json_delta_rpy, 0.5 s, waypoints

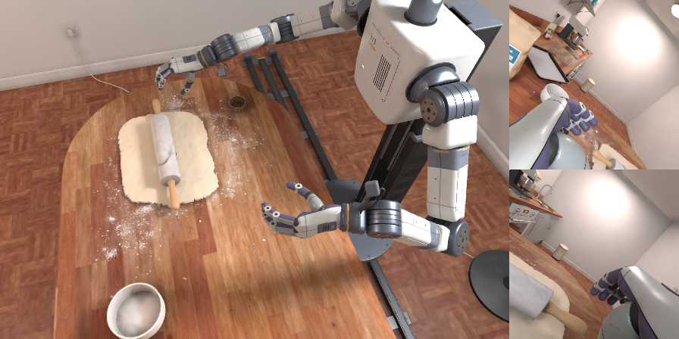R 697 -268 118, 53 0 -85, 85 0 53, 65, tips 15 7 124, 21 86 126, 4 87 125, -12 87 122, -27 92 108. L 514 316 259, 48 -86 -16, -87 -49 1, 65, tips 15 -7 124, 21 -86 126, 4 -87 125, -12 -88 122, -27 -92 108. Camera 674 707 949, -15 -56 -81, -96 27 -1

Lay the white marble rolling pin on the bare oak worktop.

{"right": {"position": {"x": 4.7, "y": 0.0, "z": -16.5}, "grip": 0.51, "thumb": {"thumb_x": 0.0, "thumb_y": 5.0, "thumb_z": -0.2}, "index": {"index_x": 0.0, "index_y": -5.4, "index_z": -0.1}, "middle": {"middle_x": 0.0, "middle_y": -5.8, "middle_z": 0.0}, "ring": {"ring_x": 0.0, "ring_y": -5.0, "ring_z": 0.0}, "little": {"little_x": 0.0, "little_y": -7.0, "little_z": 1.0}}, "left": {"position": {"x": 68.0, "y": -78.3, "z": -55.1}, "rotation": {"roll": 29.4, "pitch": -1.8, "yaw": -0.7}, "grip": 0.50, "thumb": {"thumb_x": -0.5, "thumb_y": -5.7, "thumb_z": -0.2}, "index": {"index_x": 0.0, "index_y": 5.6, "index_z": -0.1}, "middle": {"middle_x": 0.0, "middle_y": 6.1, "middle_z": 0.1}, "ring": {"ring_x": 0.0, "ring_y": 5.0, "ring_z": 0.0}, "little": {"little_x": 0.6, "little_y": 10.9, "little_z": 1.6}}}
